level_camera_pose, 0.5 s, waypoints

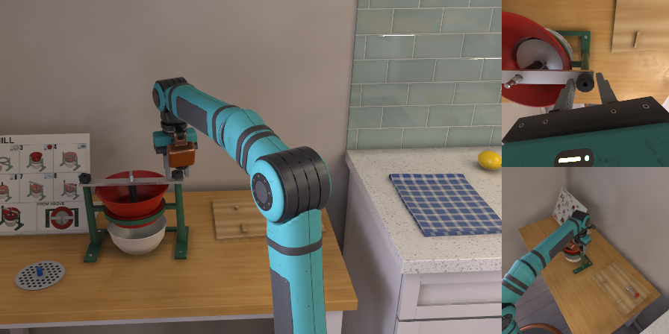R -204 670 1339, 0 100 0, 96 0 30, 40. Camera 902, 0 44 90, 100 0 0
R449667585500600500596500530040

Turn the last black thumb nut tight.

R449667585500600500574500433023
